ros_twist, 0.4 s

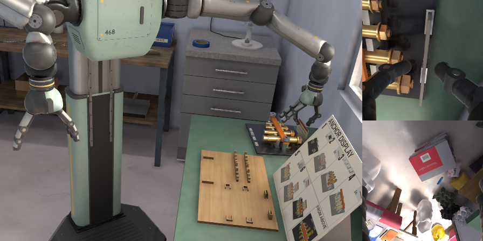R 381 -358 248, 0 0 -100, 0 100 0, 126, tips 0 -75 145, 23 74 147, 0 74 147, -23 74 147. L 427 691 92, -5 -7 -100, 54 84 -8, 26, tips 0 23 145, 23 -93 138, 0 -21 146, -23 -93 137. Camera 1330 -633 788, -72 54 -44, 57 82 8

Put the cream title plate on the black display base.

right_twist: {linear: {x: 0.000, y: 0.001, z: 0.000}, angular: {x: 0.00, y: 0.00, z: 0.00}}
right_gripper: {position: 0.126}
right_thumb: {thumb_x: 0.000, thumb_y: 0.000, thumb_z: 0.000}
right_index: {index_x: 0.000, index_y: 0.000, index_z: 0.000}
right_middle: {middle_x: 0.000, middle_y: 0.000, middle_z: 0.000}
right_ring: {ring_x: 0.000, ring_y: 0.000, ring_z: 0.000}
left_twist: {linear: {x: -0.100, y: -0.033, z: 0.142}, angular: {x: 0.00, y: 0.00, z: 0.00}}
left_gripper: {position: 0.060}
left_thumb: {thumb_x: 0.000, thumb_y: 0.033, thumb_z: 0.001}
left_index: {index_x: 0.000, index_y: -0.004, index_z: -0.004}
left_middle: {middle_x: 0.000, middle_y: -0.032, middle_z: 0.000}
left_ring: {ring_x: 0.000, ring_y: -0.015, ring_z: -0.012}
